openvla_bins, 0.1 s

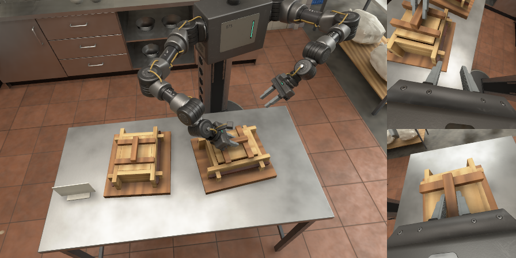R 176 54 1077, 72 27 64, 23 77 -59, 24. L 329 -129 1141, -66 57 49, -24 -78 58, 44. Base. Camera 1849, -3 -60 -80

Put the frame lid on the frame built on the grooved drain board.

128 129 130 128 128 128 1 128 128 128 128 128 128 102 128 128 128
